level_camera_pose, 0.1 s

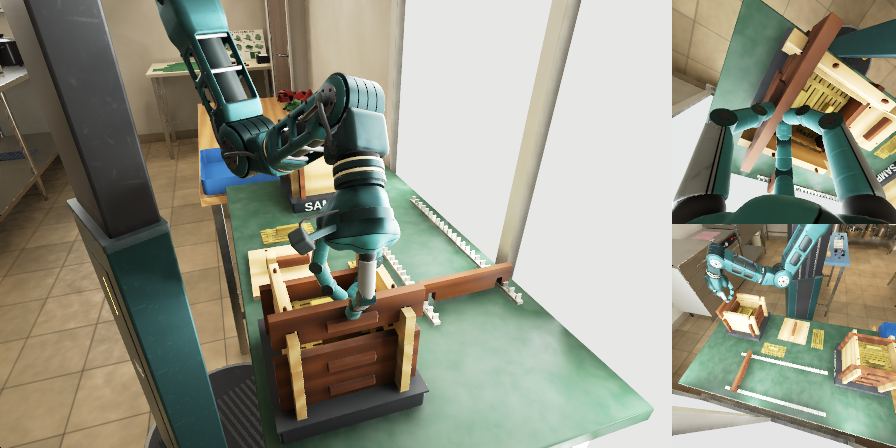R 8 349 407, -11 99 -3, -28 0 96, 7, tips 0 -21 152, 6 4 149, -6 4 148. Base. Camera 562, -1 50 86, 100 2 0
R502587352489599497472500596007t500500500i500500500m500500500 B500500500

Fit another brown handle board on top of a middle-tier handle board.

R502590352489599497472500596000t500528483i487492491m513492490
